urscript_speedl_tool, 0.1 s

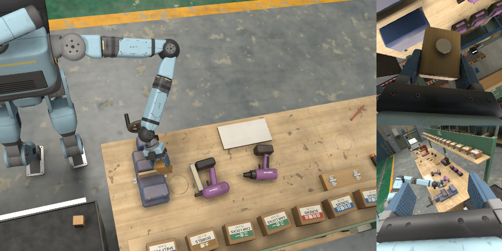R -567 1041 551, 99 7 -13, -14 11 -98, 94. L 133 1676 570, 47 66 -59, 83 -56 3, 60. Camera 1891, 14 90 42, 99 -16 0

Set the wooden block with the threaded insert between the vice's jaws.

speedl(in_tool([0.000, 0.000, 0.000, 0.00, 0.00, 0.00]), a=5) # right
rq_move(0) # right
speedl(in_tool([-0.074, -0.062, 0.046, 0.59, 0.28, -0.79]), a=5) # left
rq_move(120) # left
